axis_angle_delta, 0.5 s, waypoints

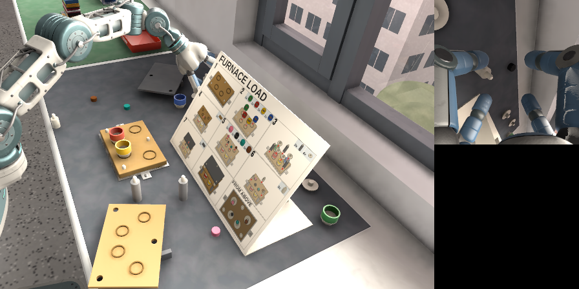R 776 358 96, 67 -16 -72, 49 -64 60, 68, tips 0 -43 157, 43 0 157, 0 43 157, -44 0 157. Base. Camera 497 -582 667, 23 73 -64, 97 -25 6

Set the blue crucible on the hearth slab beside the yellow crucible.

position: -2.7 0.6 1.0; rotation: -0.31 0.28 0.91 15.5; gripper: 5.9; thumb: 0.0 0.4 0.0; index: -0.5 0.0 0.0; middle: 0.0 -0.4 0.0; ring: 0.5 0.0 0.0
base: 0.0 0.0 0.0
